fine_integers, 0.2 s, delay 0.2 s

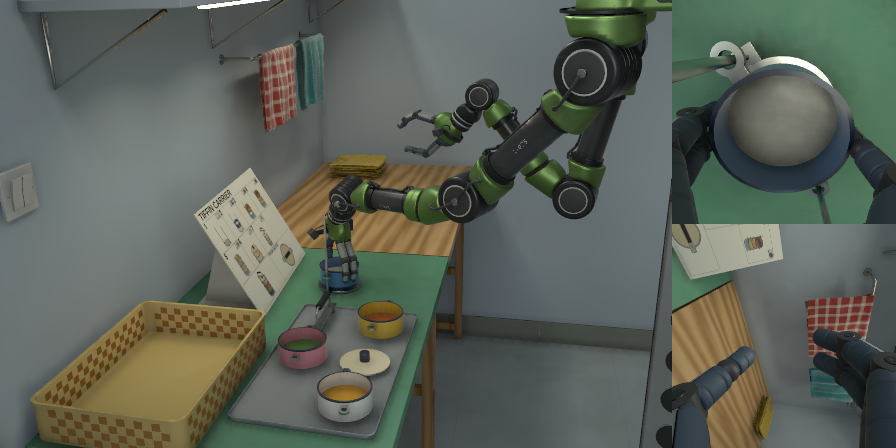R 598 -222 360, 97 0 -23, 23 0 97, 49, tips 0 -34 145, 12 33 146, -12 33 146. L 708 8 49, 0 0 -100, 77 -64 0, 96, tips 0 56 146, 12 -57 147, -12 -58 147. Base. Camera -44 1571 787, 41 -85 -33, -91 -42 -4
59835,-22209,36050,13791,13732,10900,4946,0,-3383,14537,1151,3273,14648,-1151,3273,14648,70767,754,4869,28421,13360,12,9644,0,5595,14559,1151,-5747,14705,-1152,-5770,14698,0,0,0

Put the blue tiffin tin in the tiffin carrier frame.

59810,-22200,36059,13781,13728,10903,5005,0,-3379,14509,1151,3355,14652,-1151,3355,14652,70804,762,4266,28407,13357,52,11055,0,6654,14555,1151,-6642,14697,-1152,-6662,14691,5,-11,0
